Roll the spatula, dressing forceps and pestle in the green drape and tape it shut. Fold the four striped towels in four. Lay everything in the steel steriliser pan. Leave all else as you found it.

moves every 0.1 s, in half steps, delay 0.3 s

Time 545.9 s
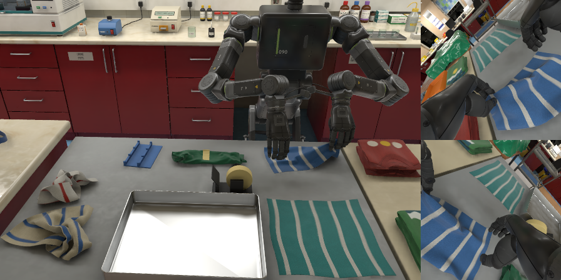C530 R562662513497598522511522403056t515512624i521582625m504582625r488583621l472585609e506632579 L610661518500600500510500600000t520452621i524440627m505447624r487451622l473449610e680635578

R501514498512498500500
R500516500507498500500
R501518503
R501522503
R499520502500500500500
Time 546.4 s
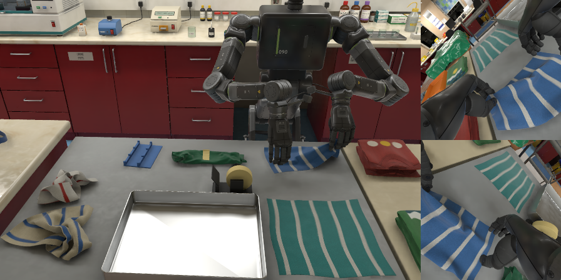C530 R563666512495594533514533407059t515510624i521583625m504584625r487584621l472586609e510631577 L610661518500600500510500600000t520452621i524440627m505447624r487451622l473449610e680635578

R499514502
R499506502
hold
hold
hold
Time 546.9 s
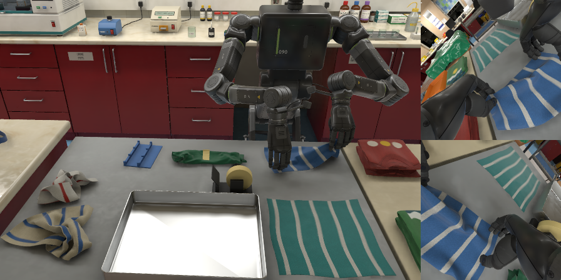C530 R563671512495594534514534407059t515510624i521583625m504584625r487584621l472586609e511632577 L610661518500600500510500600000t520452621i524440627m505447624r487451622l473449610e680635578

hold
R499498502
R499500502
R499502502
R500504504
R500504504
hold
Ri500501500
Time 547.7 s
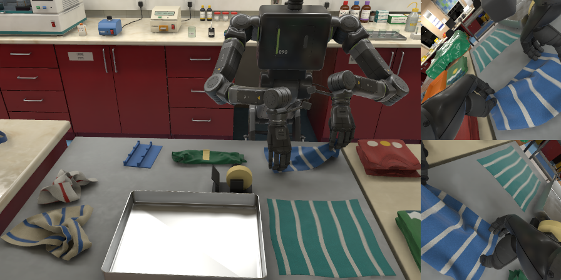C530 R563672512495594534514534407059t515510624i521583625m504584625r487584621l472586609e511633578 L610661518500600500510500600000t520452621i524440627m505447624r487451622l473449610e680635578

R498504503502500501500
hold
Rm500500501
hold
Ri500502501
hold
hold
Ri500503500
hold
Rm500501500
hold
Ri500504500
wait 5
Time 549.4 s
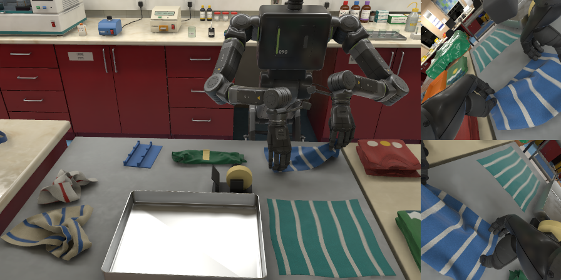C530 R563672512495594533514534407059t515510624i521583625m504584625r488584621l472586609e511633578 L610661518500600500510500600000t520452621i524440627m505447624r487451622l473449610e680635578

Ri500504499m500501499
hold
hold
Ri500504500
hold
Rm500501501
Ri500504501
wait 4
Ri500505500m500500501
hold
hold
Rm500501500
hold
hold
hold
Rm500501499
hold
hold
Rm500499500
hold
hold
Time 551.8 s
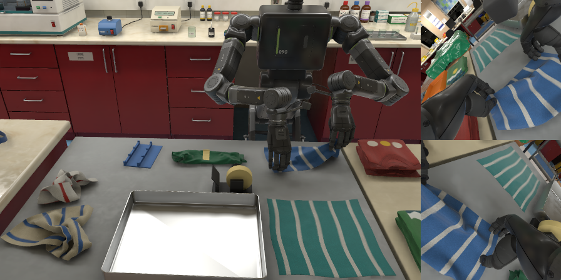C530 R563672512495594533515534407059t515510624i521584625m504584625r487584621l472586609e511633578 L610661518500600500510500600000t520452621i524440627m505447624r487451622l473449610e680635578

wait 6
R498504511 L499496506
R497504517502502501500 L497492512
R496506523 L499490522
R495506532502502501500i500501500 L497488529
R493506540502502501500 L498488536
R493506544502504501500i500499500 L498488540
R494506547502504501500i500498500 L498488543e509498505
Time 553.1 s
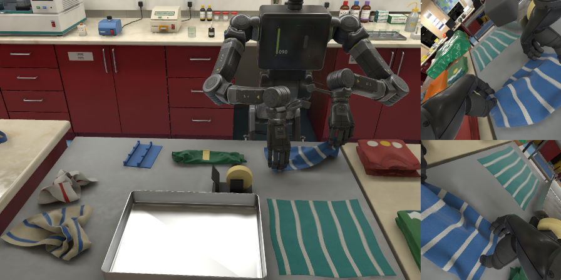C530 R562671515496594532513533406061t515510624i521587625m504583625r487584621l472586609e509634579 L610660521500600500510500600000t520452621i524440627m505447624r487451622l473449610e681635579

R494506550502504501500 L498490543e507498504
R494504550502504501500i500498501 L498490543e504500505
R494504547502504501500 L498492543501498498500e503504506
R494504547502504501500 L498494543e503504506
R494504547502504501500i501499500 L498496543
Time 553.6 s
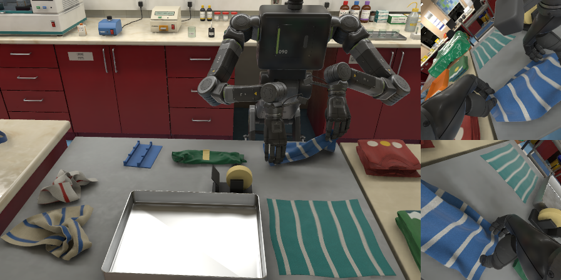C530 R561672524496595531511532406059t515510624i521585625m504583625r487584621l472586609e505637584 L609658530500600500510500600000t520452621i524440627m505447624r487451622l473449610e682635580

R495504548502504501500 L500498544
R495504548500504500500 L499498541
R495504548i500501500 L501498542
R495502548500502500500 L501500542
R495502548502504501500m500501501 L501504542
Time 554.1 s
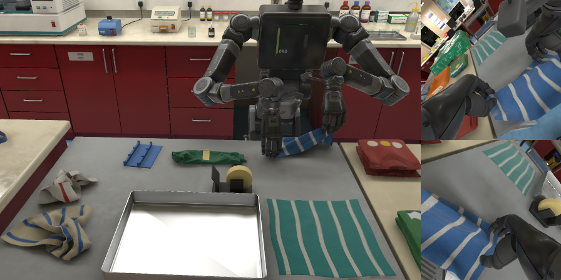C530 R560672535497595530508531405058t515510624i522582626m504583625r487584621l472586609e500640589 L609657540500600500509500600000t520452621i524440627m505447624r487451622l473449610e683637582

R494502547i499502500 L499506541
R495502545502502501500 L499508541
R495502545500502500500i499501499 L499510541m500508496
R496504546500504500500 L501514542
R496502546500504500500 L502514540
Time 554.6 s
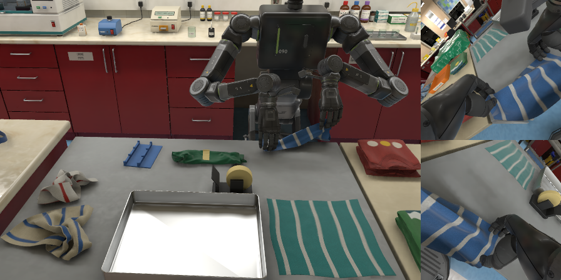C530 R559672546498596529505529405059t515510624i521584626m504584625r487584621l472586609e496643595 L609658550500600500509500600000t520452621i524440627m505447624r487451622l473449610e684639585

R498502540i500501500 L502514536t500473484i495527488
R496502535502502501500m500501500 L501512531
R498502527502502501500 L500510523
R500502521i500500501 L500508516
hold
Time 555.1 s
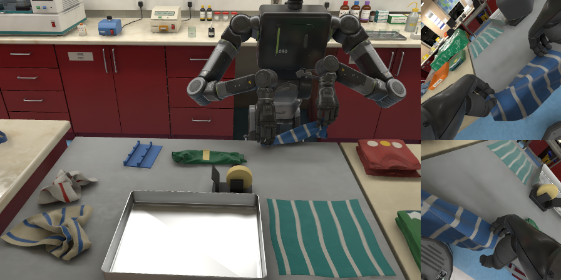C530 R559672555499596528503528404059t515510624i521584625m504583625r487584621l472586609e492645600 L609661560501600500509500600000t520452621i523440627m504447624r487451622l473449610e685643589

R499502506
hold
hold
Rm499500500
hold
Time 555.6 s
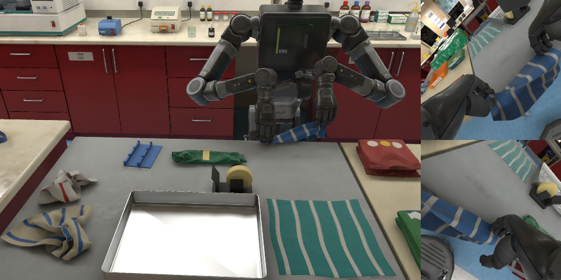C530 R559672558499596528503528404059t515510624i521584626m504584625r487584621l472586609e492646602 L609663562501600500509500600000t520452621i523440627m504447624r487451622l473449610e685644590

Ri501500500 L498500499
hold
hold
hold
hold
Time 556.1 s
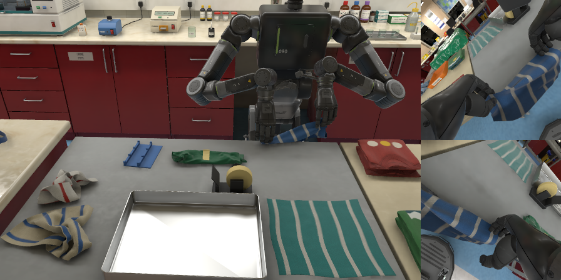C530 R559672559499596528503528404059t515510624i521584626m503584625r487584621l472586609e492646602 L609663562501600500509500600000t520452621i523440627m504447624r487451622l473449610e685644590

Rm501500501
hold
hold
R499502502500500500500m500501500
Ri499500499
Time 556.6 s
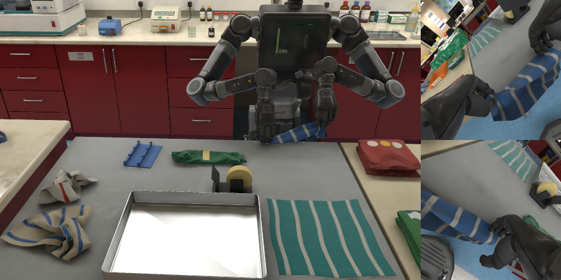C530 R558672559499596528502528404059t515510624i521584626m504583625r487584621l472586609e492646602 L609663562501600500509500600000t520452621i523440627m504447624r487451622l473449610e685644590

hold
hold
Rm500502500
Ri500500501
hold
hold
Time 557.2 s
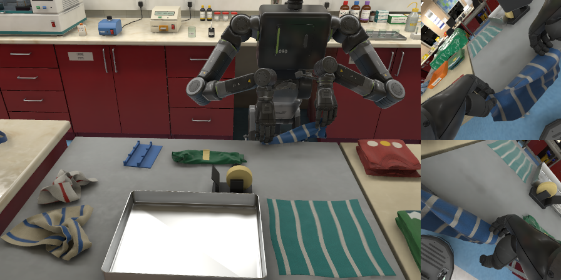C530 R558672559499596528503528404059t515510624i521584625m504583625r487584621l472586609e492646602 L609663562501600500509500600000t520452621i523440627m504447624r487451622l473449610e685644590

hold
Ri501500500
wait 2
Ri500501500
Rm499501501
R499502497 L500500496e505494496
R499502490 L502502489e507492495
R498502480 L502506480
R495502472 L503508471
R494504462500500500500i500502500m500503500 L501510462499500502500
R494504458e500488484 L501512454
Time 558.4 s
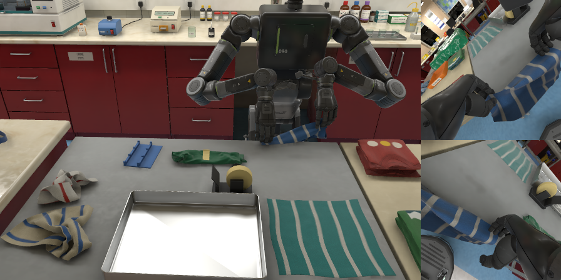C530 R558672558499596528503528404058t515510624i521583625m504583625r487584621l472586609e492646602 L609663561501600500509500600000t520452621i523440627m504447624r487451622l473449610e685643590

R494504455498500499500i500503500 L503512451
R495504453i500504500 L501512450
R495504453m500504501 L500510452
R495504453499500502500i500505500 L500506452
R495504453 L500504452497502501500
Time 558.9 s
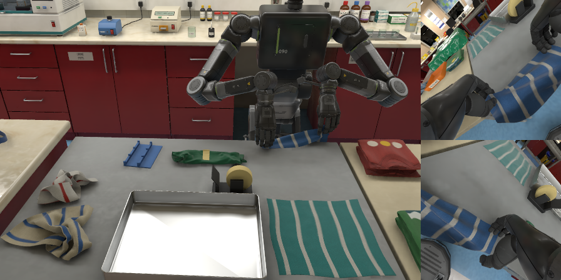C530 R557672549499596527503527404057t515510624i521582625m504583625r487584621l472586609e492643599 L610666552500600500509500600000t520452621i523440627m504447624r487451622l473449610e687642589

R496504451i500505500 L498504451
R496504451 L498506451497500501500
R495506453m500504501 L498504451e495490485
R495506453 L500504452496500500500
R495506453 L498502451
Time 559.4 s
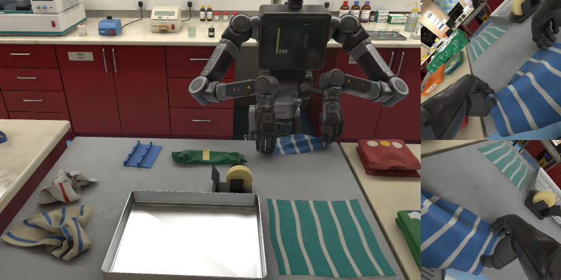C530 R557673538499597526503526403058t515510624i521583625m504583625r487584621l472586609e495642594 L610668540500600499510501599000t520452621i523440627m504447624r487451622l473449610e686640587

R495506453i500504501 L498504451497500501500
R494506455500502500500 L498502451497500501500
R495506456 L498502451
R496506454m499504500 L498502451497500501500
R495506453i500505500 L498502451
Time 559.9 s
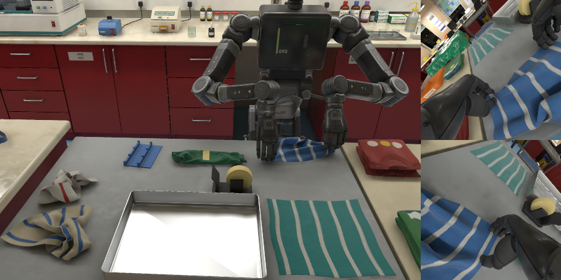C530 R556672526499597525503525403059t515510624i521583625m504583625r487584621l472586609e499639589 L609670528500600497510503599000t520452621i523440627m504447624r487451622l473449610e684639584

R495506453 L498502451496500500500
R494506455 L498502451
R495506456i501506499 L498502451496500500500
R495508456500500500500 L498502451e487488483
R496506454m500502501 L500500452496498500500
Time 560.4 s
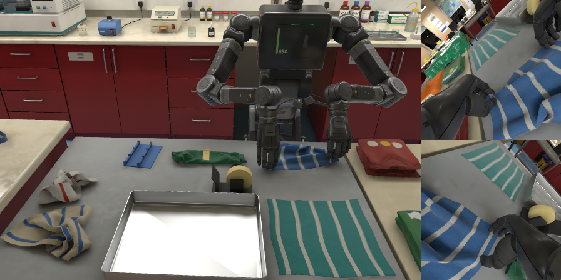C530 R555672514499597525502525403059t515510624i521583626m504585625r487584621l472586609e504636584 L609671515499600495510505599000t520452621i523440627m504447624r487451622l473449610e680637581

R495506453 L499500453
R495506453i500504500 L497500452496500500500
R494506455 L498502451
R494506458 L497502452495500501500
R495506460 L499500458
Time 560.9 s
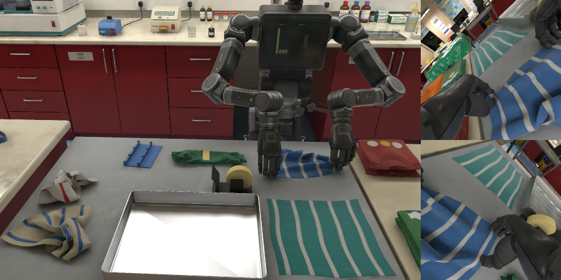C530 R555673501500597524503524403060t515510624i522585625m504584625r487584621l472586609e511632577 L609671502499600493509507599000t520452621i523440627m504447624r487451622l473449610e675635576

R496506467i500503501 L499500465
R498506476 L499500474
R496506484 L499498481498500499500
Ri499503500m499503500 L499498490
R497508498
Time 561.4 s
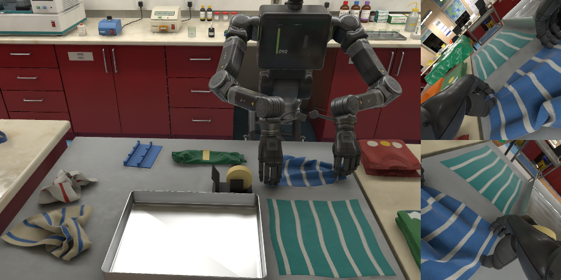C530 R554672492500597524503524403059t515510624i521584625m504584625r488584621l472586609e516628573 L608672491499600490510510599000t520452621i523440627m504447624r487451622l473449610e671633573

hold
Ri500504500
Ri500505500
hold
hold
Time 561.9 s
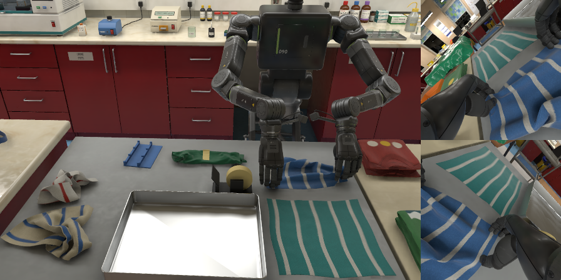C530 R554673489500597524503524403059t515510624i521583626m504584625r487584621l472586609e518626572 L608672489499599490510510599000t520452621i523440627m504447624r487451622l473449610e669633572

Rm500502501
hold
hold
Ri501505500
hold
hold
Ri500505499
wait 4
Ri500502501 L500500500503500499500
L501504498507500500500
L501504498510500499500
Ri500502500m500502500 L500504500510500499500t500474485
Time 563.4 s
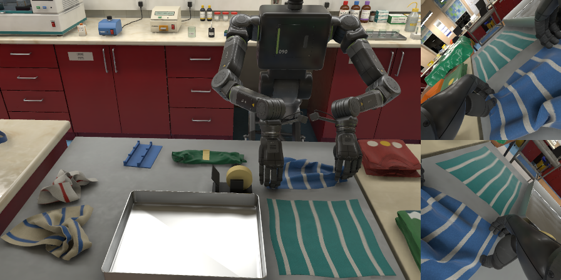C530 R554673489499597524503524403060t515510624i521585625m504584625r487584621l472586609e518626572 L608672489499599490510510599000t520452621i523440627m504447624r487451622l473449610e669633572

Ri500501500 L500504500t499482490i497522491m500505497r500498500l500498500
Lt497498499i497511496m500500499r500494500l500495500
Lt495513503i497501498m500493501r501493499l500491500
L501500503503498499500t494512503i496503498m500496501r500494500l500495500
Ri500501500 Lt495517503i498497498m501491501r500491500l500494499
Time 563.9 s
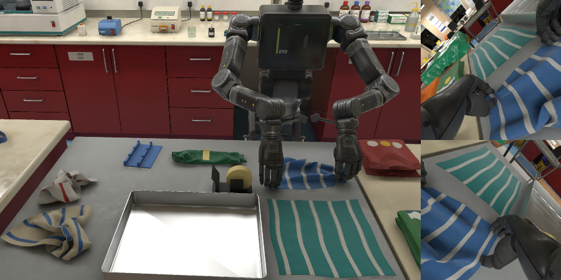C530 R554673489500597523503523403060t515510624i521585625m504584625r488584621l472586609e518626572 L608674488499600496510504599000t521453621i525440627m504447624r487449622l473447609e667632571

L498498499t498507501i499498499m500497500r500495500l500495500
L498498499t500507500i500493500m500494500r500493500l500492500
Ri500500501 L499496502500502500500t501501500i500497501m500498500r500497500l500495500
L499496502t501505500i500494501m500494500r500494500l500493500
Lt500502500i500498500m500498500r500497500l500497500
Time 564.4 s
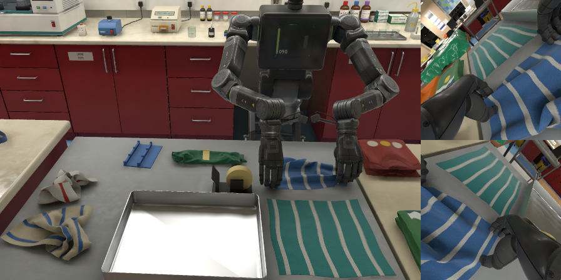C530 R554673489500597523503523403060t515510624i521585625m504584625r487584621l472586609e518626572 L608674488500600498509502600015t514469625i520439625m504438625r488439621l473438609e667632571

Rm500501501 L500498500502500501500t500505500i500495500m500495500r500494500l500494500
L499498502t500504500r500496500l500496500
Ri500500499m499500500
hold
hold
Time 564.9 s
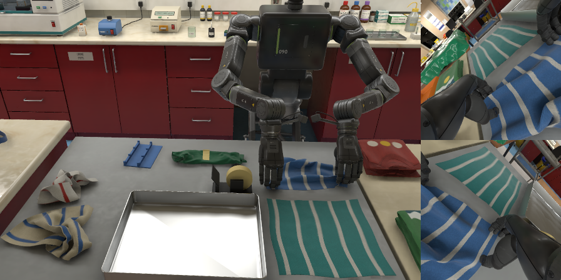C530 R554672489500597523503523403060t515510624i521584626m504585626r487584621l472586609e518626572 L609674488499600498510502600027t515474624i521432625m504432625r488431622l472429609e667631571

hold
R499506506502500501500
Rm500501501
Ri500500501
hold
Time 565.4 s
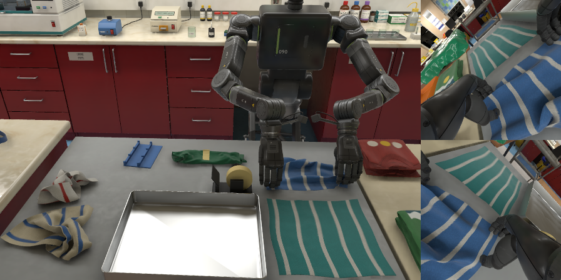C530 R554673489499597523503523403059t515510624i521584625m504584625r487584621l472586609e518626572 L608674489499600499510501600031t515476624i521431626m504430625r488429622l472427609e667631570

hold
L500494500r500501500
L500490500501500498500t500499500m500501500l500501500
Rm501501500 L498486499
L498486499i500501500m500499500r500502500l500502500
L500488500m500501500r500501500l500501500
L500488500m500501500
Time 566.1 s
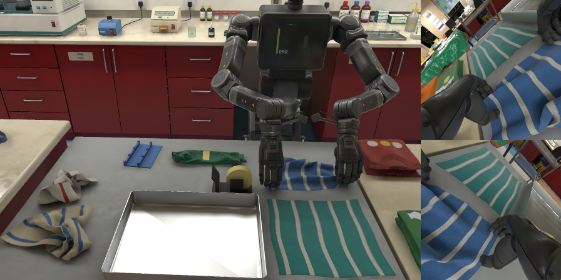C530 R554673489499597523503523403059t515510624i521584626m504584626r487584621l472586609e518626572 L608673488500600499510501600031t515476624i521431626m504430625r488430622l472428609e666631570

Rm500501500 Lm500501500
L500494500
hold
Lt500499500i500501500r500504500l500504500
Lt501492498i500504499m500502499r500506500l500506500
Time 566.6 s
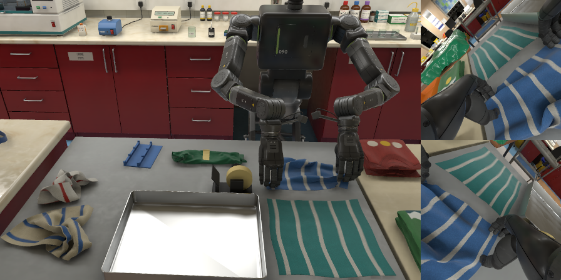C530 R554673489499597523503523403059t515510624i521584626m504584625r487584621l472586609e518626572 L608671488500600499510501600029t515475624i521431626m504432625r488431622l472429609e666630570

Ri500500499m499501500 Lt500498500i500503500m500502500r500502500l500502500
Lt500495499i500503499m500501500r500503500l500503500
Lt501488497i500506498m500503499
Lt500499500i500501500m500501500r500501500l500501500
Ri500500501 Lt500494499i500504500m500502500r500502500l500502500
Rm500501501 Lt499505502i501499501m500502501r500499500l500499500
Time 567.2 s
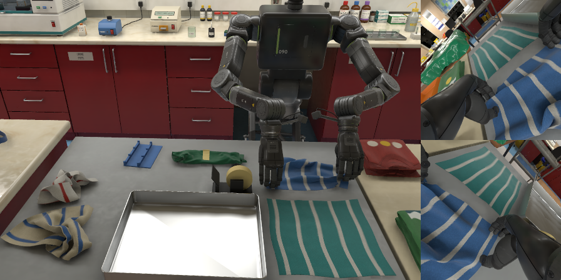C530 R554673489499597523503523403059t515510624i521584625m504584625r487584621l472586609e518626572 L608671488500600499510501600021t515470624i520436625m504433625r488436622l472434609e666630569

Lt500494499i500503500m500502500r500502500l500502500
Lt499504502i500498501r500499500l500499500
Lt500501500i500499500r500504500l501504500
Lt500494498i500503499m500503499r500504500l501504500
Lt500500501i500502500m500501500r500501500l500501500
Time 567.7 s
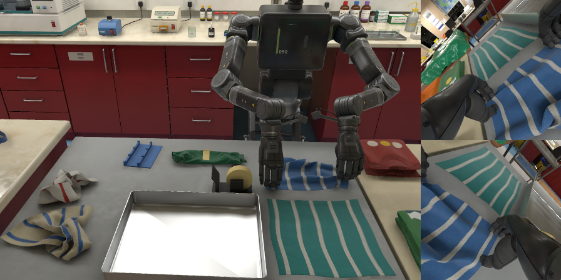C530 R554673489499597523503523403059t515510624i521584625m504584625r488584621l472586609e518626572 L608671488500600499510501600013t515466623i521439625m504436625r488437622l472435609e666630569

Lt500499500i500500501m500499500r500501500l500501500
Lt501491498i500504499m500502500r500501500l500501500
Lt500501500i500499500m500500501r500499500l500499500
L500498500t501493498i500504499m500502500r500502500l500502500
Lt502483493i500510497m500505498
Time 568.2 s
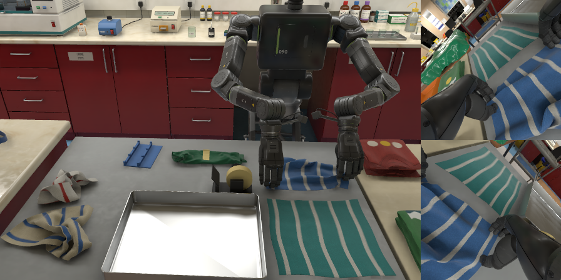C530 R554673489499597523503523403059t515510624i521583625m504584625r487584621l472586609e518626572 L608671488500600499510501600011t515464624i521440625m504438625r488440622l472438609e666630569

Lt504472485i499517493m500508496
Ri500501501 Lt503477488i499514494m500506497r500502500l500502500
Ri500501500 Lt504476486i499517493m500505498
Rm501502500 Lt504475486
Li498518492m501505498r500501500l500501500
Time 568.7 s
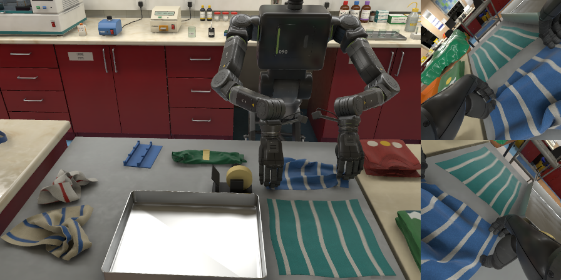C530 R554673489499597523503523403059t515510624i521583625m504584625r487584621l472586609e518626572 L608671488500600499510501600000t516455621i521443624m504443623r488443622l472441609e666630569

Lt504475486m501506498r500502500l500501500
Li498519492l500501500
Rm500501501
Li502520492l500501500
hold
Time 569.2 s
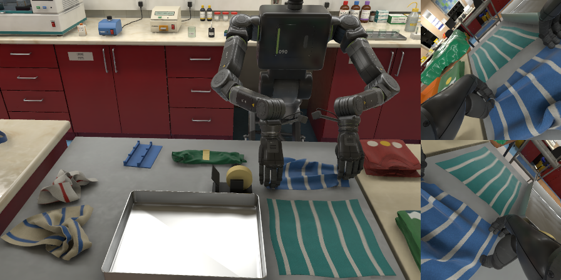C530 R554673489499597523503523403059t515510624i521584625m505584625r487584621l472586609e518626572 L608671488500600499510501600000t513453620i518442625m504443623r488445622l472443609e666630569

Lm500508497
Rm499501501
Lt505475486
R499506506 Li500521492r500501500l500501500
R498506511 L499492506i500521491
R499506518m500502500 L498486511t504475486m501508497r500501500
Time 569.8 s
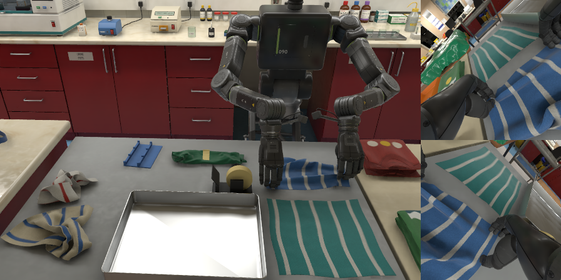C530 R554673489499597523503523403059t515510624i521584625m504584625r487584621l472586609e518626572 L608671488500600499510501600000t514453620i520442625m503443624r488446622l472444609e666630569

R499506525504500500500 L499478518i492516492m501509496r500502500l501501500
R502504533 L500472523501498498500i491514494e514490499
R501504542504502500500e476512514 L500466532i492516493l500501500
R502504549504502500500i501500501 L499464538t505478487
R501504551 L498468543502500501500m501510496
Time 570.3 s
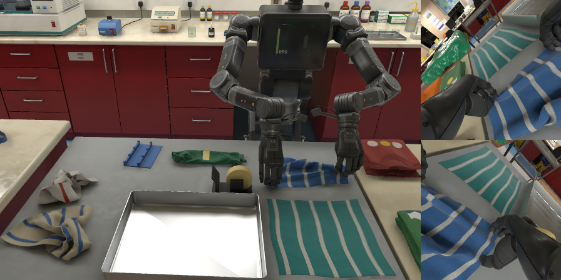C530 R554673492499597523503523403060t515510624i521584625m504585625r487584621l472586609e517628573 L608668490500600499510501600000t515449620i527446625m504442625r488448622l472445609e667630570

R502504552507500500500m499500501 L499476546l500501500
R502504552 L501480547t504477486
R502504552i500499500m500499500 L500482548
R502504552 L501484551
R502504552504500500500 L501486554
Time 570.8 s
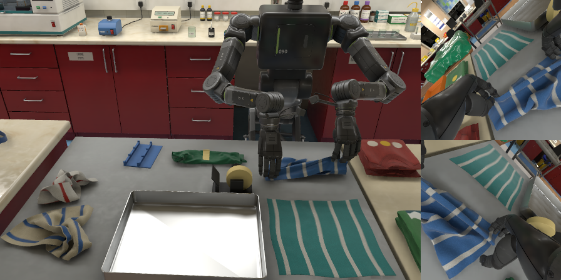C530 R555672502499597525502525403060t515510624i522584626m504585626r487584621l472586609e510631577 L608661499500600500509500600000t516449620i529447625m503442625r488449622l472447609e672629571

R502502552i499500499 L500486556
R501502551 L500486556
R501502551 L500488556
R501500551 L500488556e517500507
R502500549i499501500 L500490556
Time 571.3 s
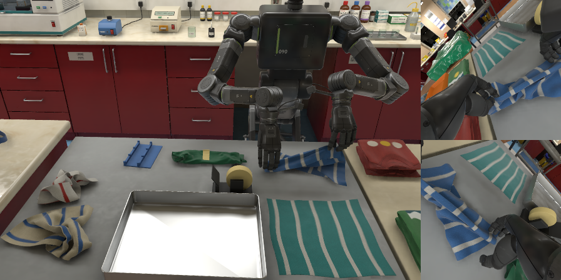C530 R556672514500597526503526404059t515510624i522583625m504584625r487584621l472586609e505636583 L608658512500600500509500600000t516449620i529447625m503442625r488449622l472447609e677631574

R502500549 L500492556
R502500549 L500494556
R501500551503500502500 L500496556
R502500549 L500496556
R502500549i499501501e484504516 L500498556
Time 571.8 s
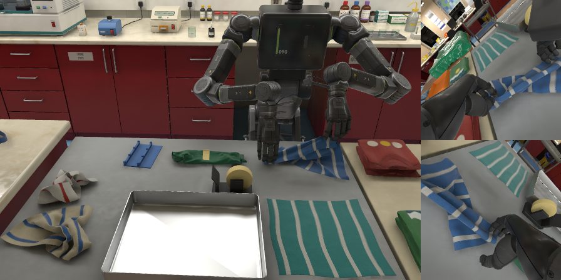C530 R557672526500596526503526404059t515510624i521583625m504584625r487584621l472586609e500639588 L608656525500600500509500600000t516449620i529447625m503442625r488449622l472447609e681632577

R502498549503502499500 L500500556
R502498549 L501502554
R503500550 L501506554
R502500549502500501500 L501508554
R502500549 L501508554
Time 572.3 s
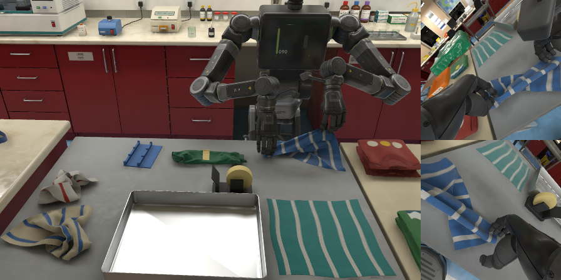C530 R557672537499596528502528404059t515510624i521583626m504584626r487584621l472586609e496641592 L608656539500600500509500600000t516449620i529447625m503442625r488449622l472447609e683634580

R502498549 L499510555e505510512
R503498550i500501499 L500512553
R503498548 L500514553
R504498541 L500512548
R503498534 L500510539
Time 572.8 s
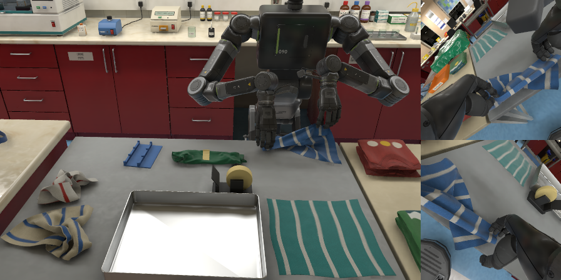C530 R558672549499596528502528404059t515510624i520584626m504584626r487584621l472586609e493643597 L608658552500600500509500600000t516449620i529447625m503442625r488449622l472447609e684638583

R501498526 L501508531
R501500519i500499501 L501506522
R500498512 L500504512
hold
hold
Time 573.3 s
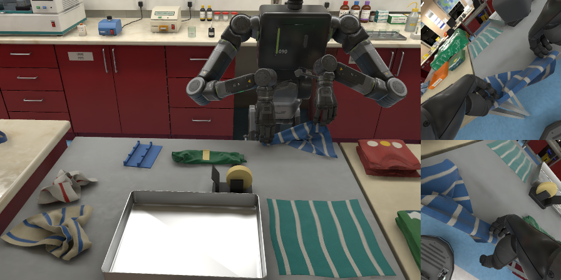C530 R558672558499596528502528404059t515510624i521585625m504584626r487584621l472586609e492645601 L608661561500600500509500600000t515448620i529448624m503442625r488449622l472447609e684641587

hold
hold
hold
R500500500
R501500498
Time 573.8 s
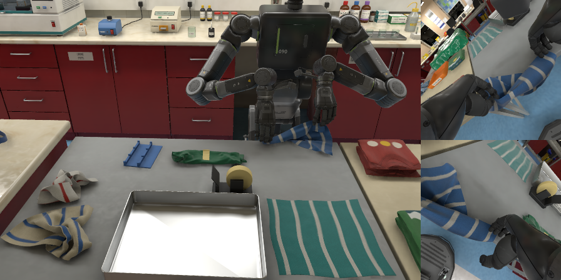C530 R558672559499596528502528404059t515510624i521584626m504584626r487584621l472586609e491645602 L608662562500600500509500600000t515448620i529448624m503442625r488449622l472447609e684642587

hold
hold
Ri501501499
hold
hold
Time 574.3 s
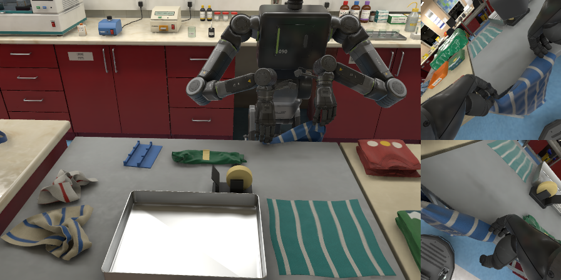C530 R558672558499596528502528404059t515510624i521583626m504584626r488584621l472586609e492645602 L608662562500600500509500600000t515448620i529448624m503442625r488449622l472447609e684642587

hold
hold
hold
hold
hold
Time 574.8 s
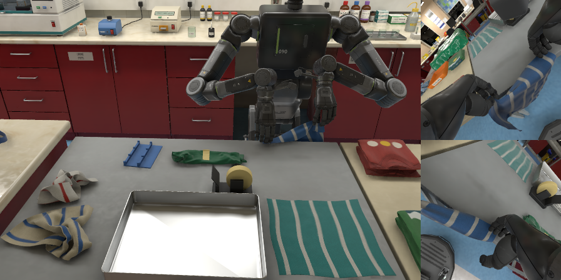C530 R558672558499596528502528404059t515510624i521584625m504584626r487584621l472586609e492645602 L608662562500600500509500600000t515448620i529448624m503442625r488449622l472447609e684642587

hold
hold
hold
hold
hold
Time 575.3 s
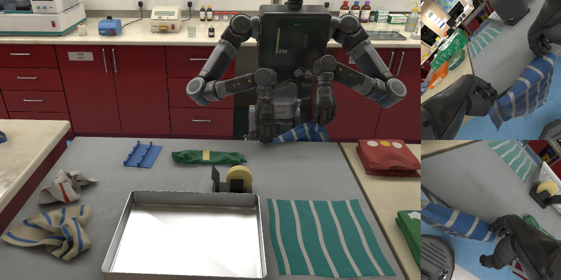C530 R558672558499596528502528404059t515510624i521584625m504584626r488584621l472586609e492645602 L608662562500600500509500600000t515448620i529448624m503442625r488449622l472447609e684642587

hold
hold
hold
hold
hold
